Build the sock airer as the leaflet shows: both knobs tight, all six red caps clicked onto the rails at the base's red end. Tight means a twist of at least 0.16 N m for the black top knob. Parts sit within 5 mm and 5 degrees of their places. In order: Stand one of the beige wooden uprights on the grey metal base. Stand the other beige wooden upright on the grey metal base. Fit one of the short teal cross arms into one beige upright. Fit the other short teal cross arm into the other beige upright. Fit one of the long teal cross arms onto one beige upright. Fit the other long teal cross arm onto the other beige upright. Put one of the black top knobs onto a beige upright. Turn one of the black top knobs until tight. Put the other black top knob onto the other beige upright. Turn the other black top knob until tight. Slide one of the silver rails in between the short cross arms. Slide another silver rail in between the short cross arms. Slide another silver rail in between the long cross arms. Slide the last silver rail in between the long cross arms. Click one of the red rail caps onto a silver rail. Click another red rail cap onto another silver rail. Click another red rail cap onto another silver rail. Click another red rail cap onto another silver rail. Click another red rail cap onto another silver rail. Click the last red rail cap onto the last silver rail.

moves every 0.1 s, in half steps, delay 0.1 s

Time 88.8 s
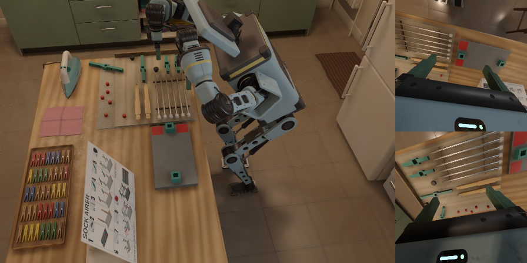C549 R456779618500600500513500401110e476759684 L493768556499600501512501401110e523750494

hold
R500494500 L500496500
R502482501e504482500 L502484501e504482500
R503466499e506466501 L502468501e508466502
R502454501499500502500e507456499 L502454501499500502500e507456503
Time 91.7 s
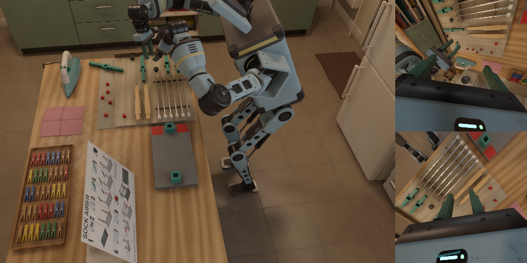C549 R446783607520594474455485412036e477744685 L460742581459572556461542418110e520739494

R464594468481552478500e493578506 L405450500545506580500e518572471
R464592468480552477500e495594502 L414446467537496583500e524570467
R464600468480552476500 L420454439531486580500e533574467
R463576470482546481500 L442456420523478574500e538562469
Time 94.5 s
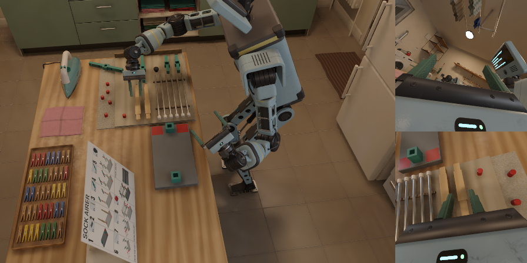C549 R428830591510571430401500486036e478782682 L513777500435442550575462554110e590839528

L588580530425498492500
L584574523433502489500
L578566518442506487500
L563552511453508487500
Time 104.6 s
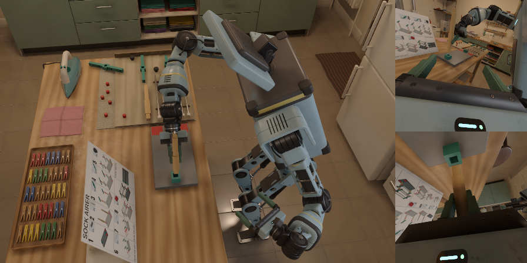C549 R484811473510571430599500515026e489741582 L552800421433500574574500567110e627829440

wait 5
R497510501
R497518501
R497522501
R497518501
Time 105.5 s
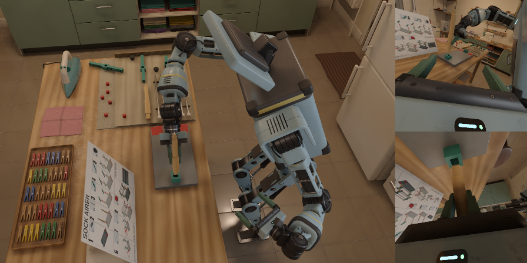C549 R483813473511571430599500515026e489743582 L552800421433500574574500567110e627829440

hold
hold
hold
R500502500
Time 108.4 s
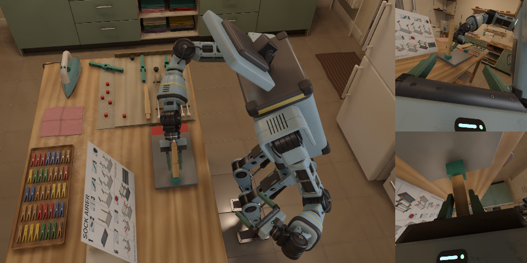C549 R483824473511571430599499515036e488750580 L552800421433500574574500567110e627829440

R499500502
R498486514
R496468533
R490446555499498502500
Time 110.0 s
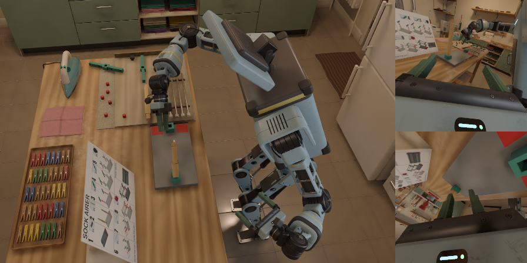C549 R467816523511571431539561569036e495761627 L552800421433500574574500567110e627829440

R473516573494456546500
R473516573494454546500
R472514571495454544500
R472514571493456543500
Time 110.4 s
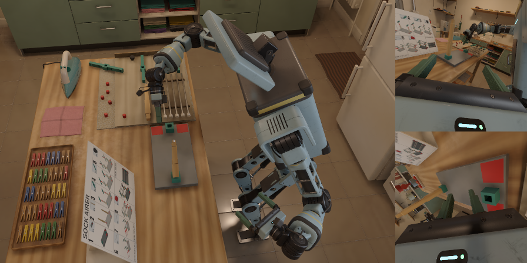C549 R461820539510571430493570571036e501767637 L552800421433500574574500567110e627829440

R471514572493456543500
R471514572495456544500
R471512572494454546500
R473514573494454546500
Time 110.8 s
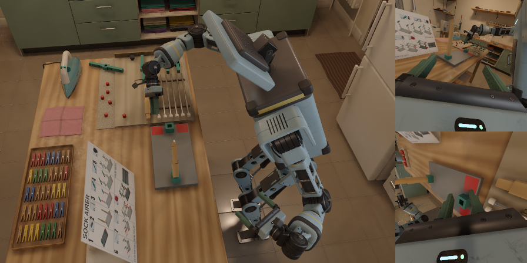C549 R454823555510571430449564558036e506772643 L552800421433500574574500567110e627829440

R473514573493456543500e515508516
R471514572493456543500
R471514572494454546500
R471514572494454546500
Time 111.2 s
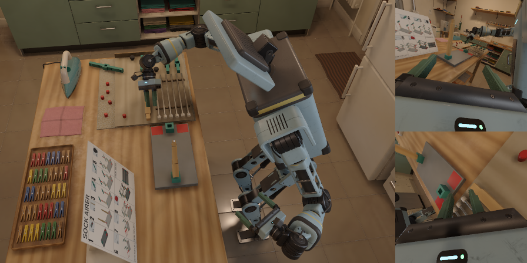C549 R448826570510571430416544532036e509775647 L552800421433500574574500567110e627829440

R471514572495456544500
R473514569496458542500
R475514563495460540500
R482510549496468531500
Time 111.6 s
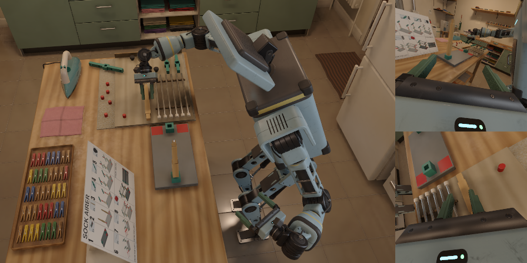C549 R442828586510571430401514501036e510778647 L552800421433500574574500567110e627829440

R486508535498476523500
R491502520499488513500
R497502507
hold
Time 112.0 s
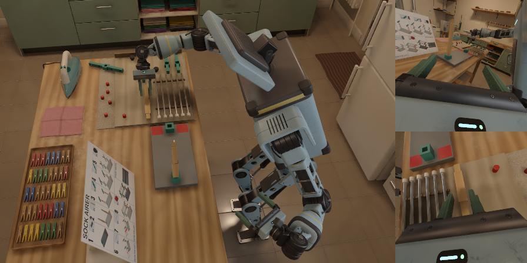C549 R440830592510571430401500486036e509779646 L552800421433500574574500567110e627829440

hold
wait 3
R503516484500498500500
R506534468
R509546458
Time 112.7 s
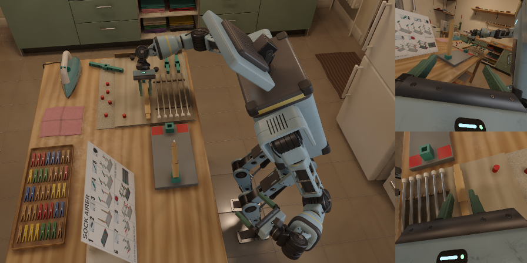C549 R440831591510571430401500486036e509780645 L552800421433500574574500567110e627829440

R508548455
R507542461
R507532470
R503518484500500500500
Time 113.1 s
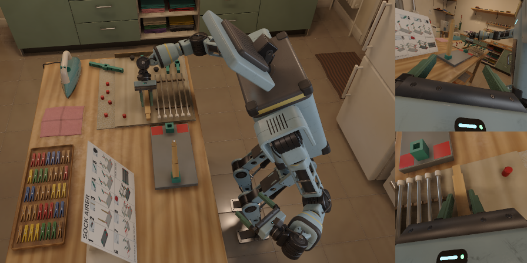C549 R441841582511571430401500485036e508784642 L552800421433500574574500567110e627829440

hold
hold
hold
R500500500500500500464
hold
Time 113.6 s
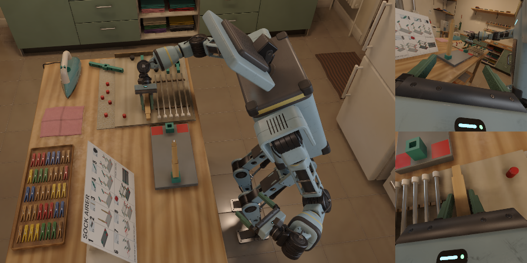C549 R442843580511571430401500485036e508786641 L552800421433500574574500567110e627829440

hold
hold
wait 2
R500474500e499482506
R502448496501498503500e500466515
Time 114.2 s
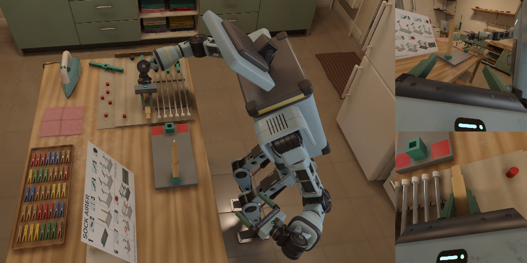C549 R442843580511571430401500485026e508786641 L552800421433500574574500567110e627829440

R508422484508490512500e502458521
R518418471517480521500
R522426457525470531500
R525448450529466538500
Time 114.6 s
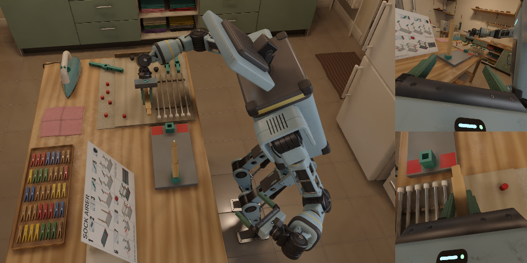C549 R444829577509575435403493478026e508777645 L552800421433500574574500567110e627829440

R525460446530464540500
R523460445530464540500
R524464443530464540500
R525470446530464540500
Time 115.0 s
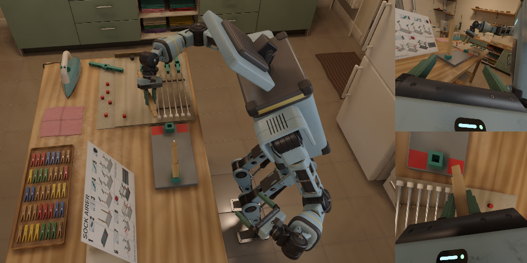C549 R449819565499589455418474450026e505769644 L552800421433500574574500567110e627829440

R523474445532462541500
R522478444530464540500e473468463
R522484444530464540500
R522488444530464540500
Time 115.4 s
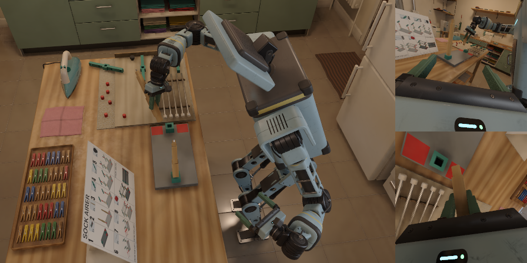C549 R454813553480594473445467424026e500763637 L552800421433500574574500567110e627829440

R522492442532464541500
R522492442531464543500
R522496442530464540500
R522500442530466540500
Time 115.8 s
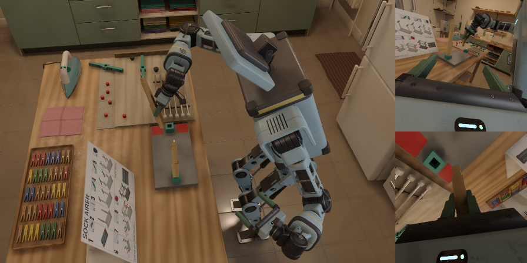C549 R459811541456589486478474406026e494759625 L552800421433500574574500567110e627829440

R520502443528466539500
R517500448526470534500
R514500460519476526500
R511500472513484519500
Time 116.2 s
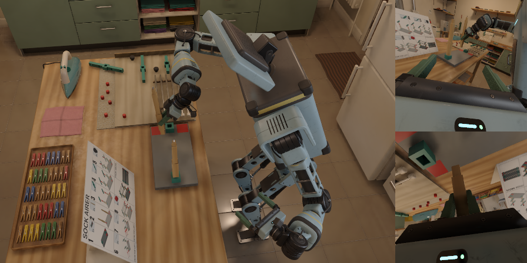C549 R463811529436576490507493400026e489756610 L552800421433500574574500567110e627829440

R506500487507492510500
hold
hold
B499498500
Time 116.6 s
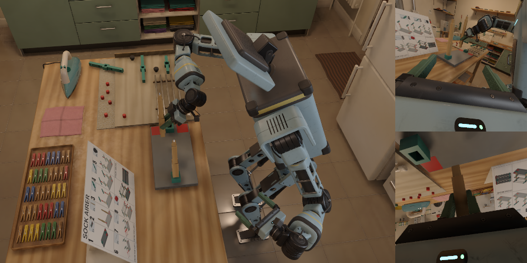C549 R464811525430571489515500401026e488756605 L552800421433500574574500567110e627829440

B496492500
B491483500
B487476500
B485471499
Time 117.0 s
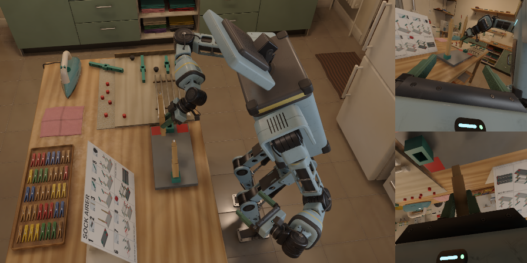C549 R465811528430571490515500401026e489756609 L553801423433500574574500567110e628829444

B485471499
B486473500
B489479500
B493487500
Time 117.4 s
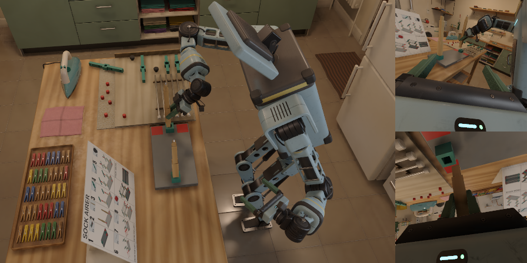C549 R470811542430571489515500401026e494756622 L558800437433500574574500567110e633829457

hold
R498500495502500501500
hold
hold
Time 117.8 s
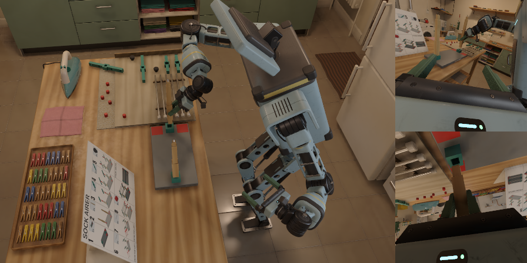C549 R472811546430571489515500401026e496756626 L559800441433500574574500567110e635829460

hold
hold
hold
hold
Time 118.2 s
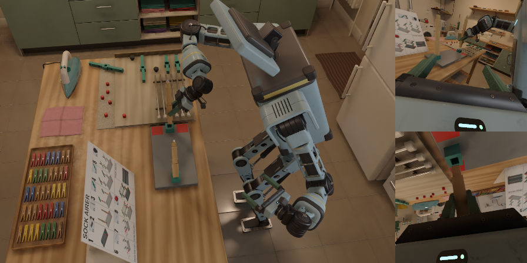C549 R472811545430570490515500401026e495756625 L559800441433500574574500567110e634829460

hold
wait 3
R500502500
R497508501
R497516501
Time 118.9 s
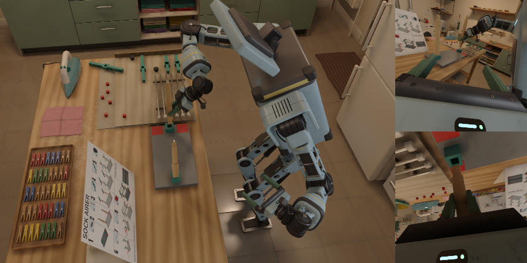C549 R472811545430570490515500401026e495756625 L559800441433500574574500567110e634829460

R495520502
R496518500
hold
hold
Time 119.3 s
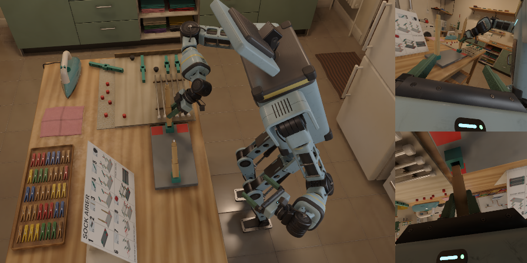C549 R471815546430571490515500401026e495758625 L559800441433500574574500567110e634829460

R502500501
hold
hold
R500504500
R500508500
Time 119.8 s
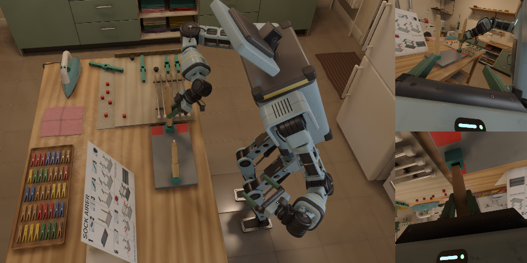C549 R471815546430570490515500401026e495758626 L559800441433500574574500567110e634829460

R500512500
R500512500
R500510500
R500510500
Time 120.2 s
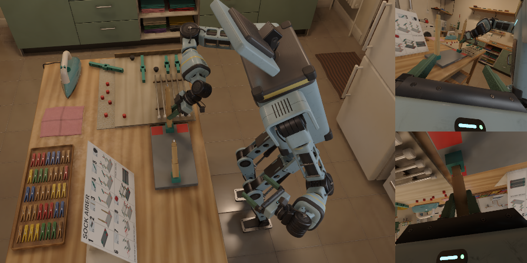C549 R471818546430570490515500401026e495760625 L559800441433500574574500567110e634829460

R500512500501500498500
R500512500
R500512500
R500512500
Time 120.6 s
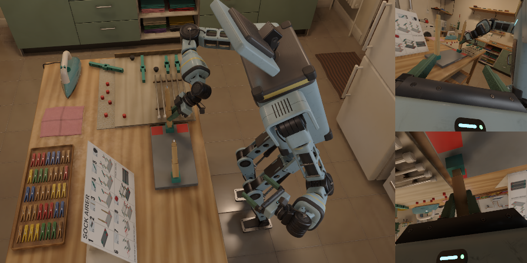C549 R471820546430571490515500401026e495761625 L559800441433500574574500567110e634829460

R500510500
R500510500
R500512500
R500512500
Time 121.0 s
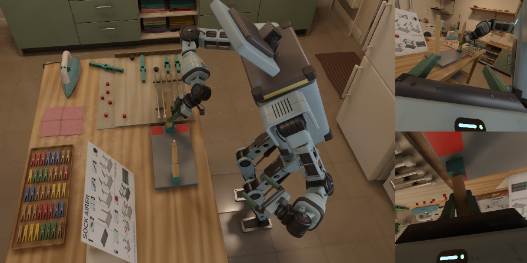C549 R471823546430571490515500401026e495762625 L559800441433500574574500567110e634829460

R500510500
R500510500
R500500500
hold
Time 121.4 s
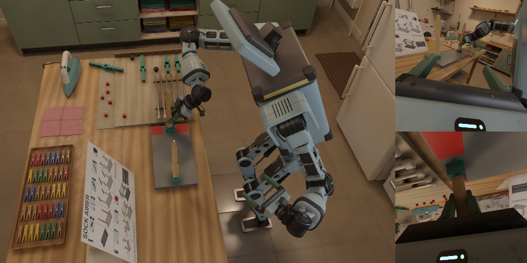C549 R471824546430571490515500401026e495763624 L559800441433500574574500567110e634829460

hold
hold
hold
hold
R500500500500500500514
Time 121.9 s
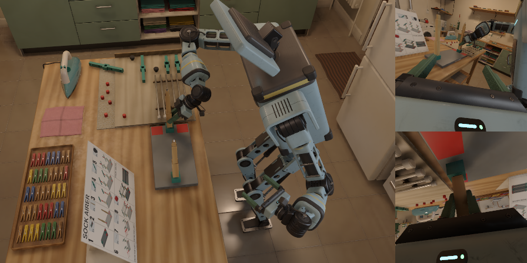C549 R471824546430571490515500401026e495763625 L559800441433500574574500567110e634829460

R500500500500500500510
hold
R514486502
R532468506
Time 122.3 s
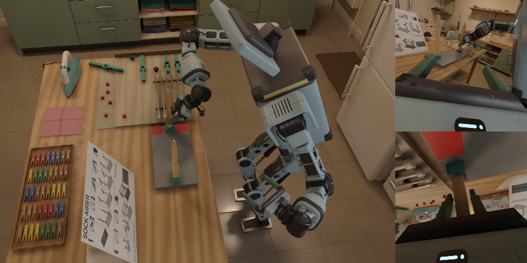C549 R471824546430571490515500401040e495763625 L559800441433500574574500567110e634829460

R551446515498502499500
R563434527495506496500
R540454560490514484500
R503490598481526474500
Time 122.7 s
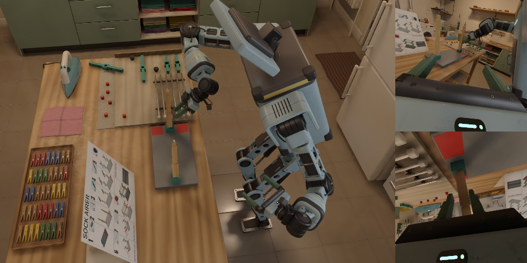C549 R481814549431572489513498401036e496758627 L559800441433500574574500567110e634829460

R478514620476532467500
R471520621476532467500
R470520618476532467500
R471520619476532467500
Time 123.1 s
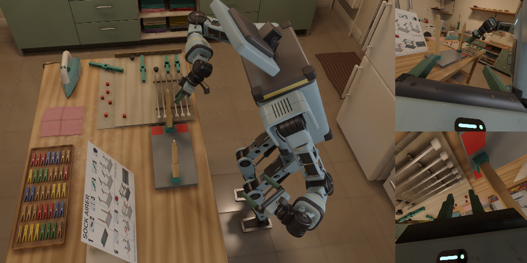C549 R478814572446584490490482402036e506760654 L559800441433500574574500567110e634829460

R469520620476532467500e586502595
R470520618476532467500
R470518616476532467500
R472518617476534467500
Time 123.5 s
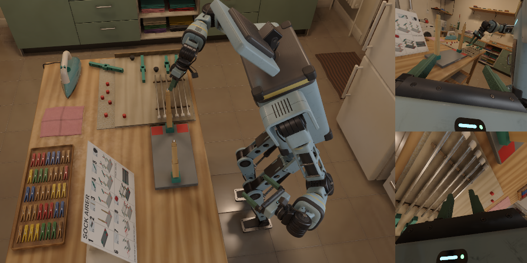C549 R472818597465593485462471412036e524761676 L559800441433500574574500567110e634829460

R477516617476532467500
R483516618476532467500
R489516618476532467500
R495516621476532467500
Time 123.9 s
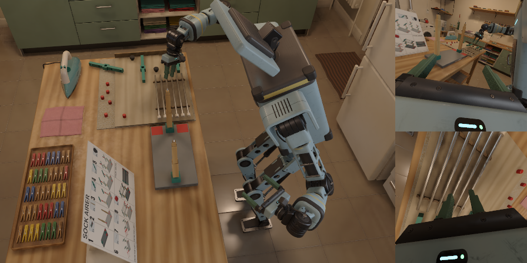C549 R467822623484595473435470431036e537763684 L559800441433500574574500567110e634829460

R500516619476532467500
R507516618476532467500e515500507
R514514619475532469500e507500503
R519512617477532469500
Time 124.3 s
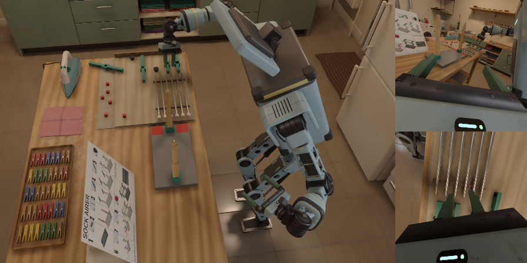C549 R467826649500591457414478454036e542764687 L559800441433500574574500567110e634829460

R525514613479530468500
R527512603480528471500
R525508584484522477500
R518506561488516483500
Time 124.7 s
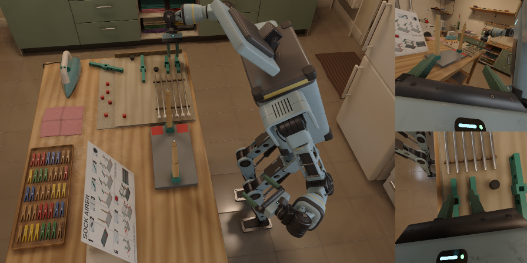C549 R472828673508581442403493478036e541766686 L559800441433500574574500567110e634829460

R509504533493508490500
R503504512
R501500503
hold
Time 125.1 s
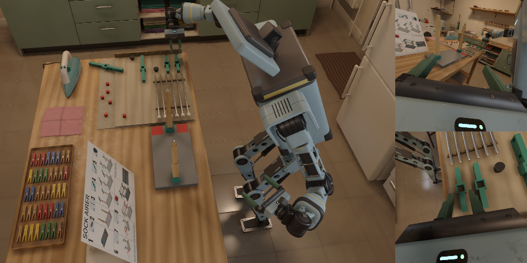C549 R474829681509576436401500485036e537769684 L559800441433500574574500567110e634829460

R500500500
B500497500
B500489500
B501481500
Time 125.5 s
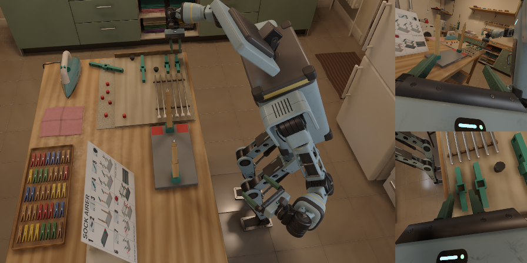C549 R474829682510577436401500485036e537769684 L559800441433500574574500567110e634829461

B501476500
B501475500
B501480500
B500488500
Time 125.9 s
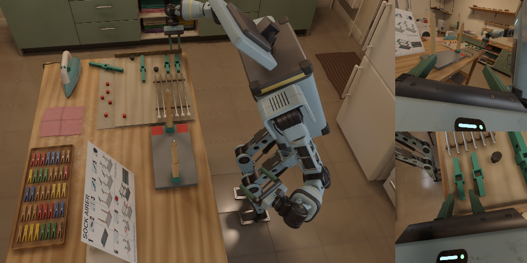C549 R473829691510577436401500485036e536769693 L558800450433500574574500567110e633829470

hold
hold
hold
hold
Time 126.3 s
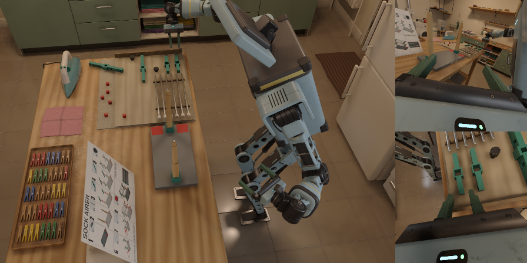C549 R472829694510577436401500485036e535769697 L557800453433500574574500567110e632829473

hold
hold
hold
hold
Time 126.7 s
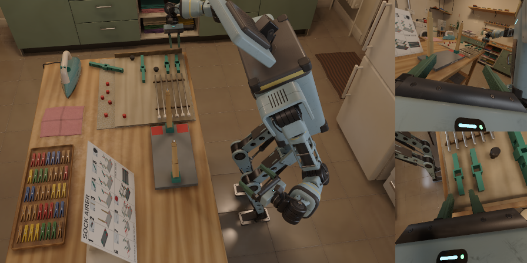C549 R472829694510577436401500485036e535769696 L557800453433500574574500567110e632829473

hold
hold
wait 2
R502518486
R507536470
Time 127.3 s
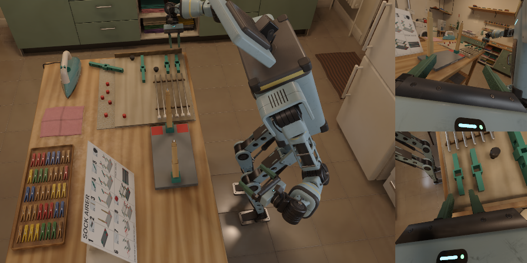C549 R472829694509577436401500485036e535769696 L557800453433500574574500567110e632829473

R510548460
R508550459
R508546464
R506534472
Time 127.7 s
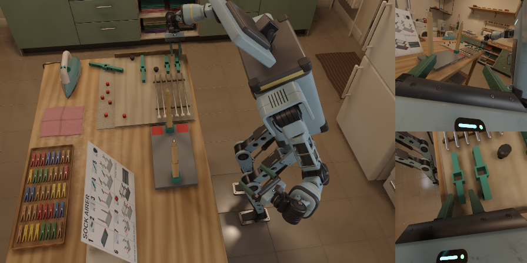C549 R474840685510577437401500485036e538771698 L557800453433500574574500567110e632829473

R503518484498500499500
hold
hold
hold
